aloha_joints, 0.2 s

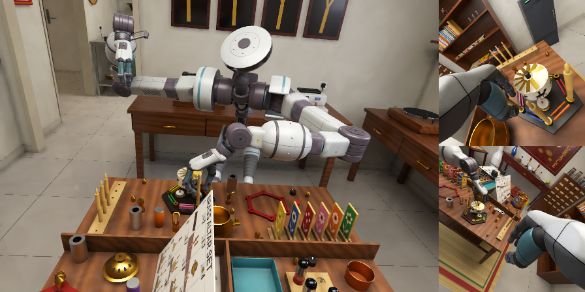R joints 9 80 82 125 108 -103 13, 422 -477 1154, 0 0 -100, 94 34 0, 24, tips 21 35 153, 30 80 155, 6 81 154. L joints 123 38 -85 112 78 -55 13, 700 -53 864, 4 -3 -100, -46 89 -4, 25, tips 22 -36 153, 30 -81 154, 5 -82 154. Torso joints 270. Base. Camera 1547 155 1475, -88 -15 -44, -21 97 8
[2.140, 0.664, -1.476, 1.955, 1.366, -0.968, 0.232, 0.21, 0.022, -0.036, 0.153, 0.030, -0.081, 0.154, 0.005, -0.082, 0.154, 0.159, 1.401, 1.437, 2.174, 1.887, -1.793, 0.230, 0.21, 0.021, 0.035, 0.153, 0.030, 0.080, 0.155, 0.006, 0.081, 0.154, 0.270, 0.000, 0.000, 0.000]

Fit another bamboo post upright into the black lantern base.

[2.140, 0.664, -1.476, 1.955, 1.367, -0.968, 0.231, 0.21, 0.022, -0.035, 0.153, 0.029, -0.080, 0.154, 0.006, -0.081, 0.154, 0.159, 1.401, 1.437, 2.174, 1.887, -1.793, 0.230, 0.21, 0.022, 0.035, 0.153, 0.030, 0.080, 0.154, 0.006, 0.081, 0.154, 0.270, 0.000, 0.000, 0.000]
